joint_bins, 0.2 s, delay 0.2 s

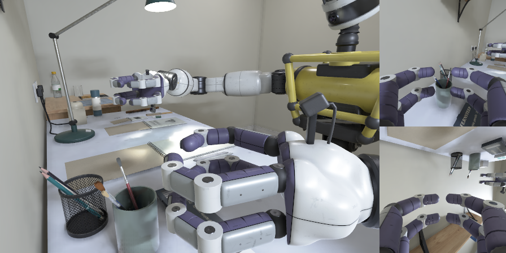R joints 85 52 -75 100 -103 12 99, 955 -184 984, 71 71 -5, -71 71 0, 16, tips 29 -21 210, 29 21 210, -29 21 211, -29 -21 210. L joints 79 57 -74 96 -55 10 -132, 969 273 924, 71 -70 -5, -70 -72 0, 42, tips 30 34 211, 29 -33 211, -29 -33 210, -29 34 210. Torso joints 352. Camera 1080 550 1082, -43 -86 -28, -89 45 -1

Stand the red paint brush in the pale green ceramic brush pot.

128 128 128 128 127 128 128 20 128 128 128 128 128 128 128 128 128 128 128 128 124 137 134 135 132 131 126 52 128 128 128 128 128 128 128 128 128 128 128 128 128
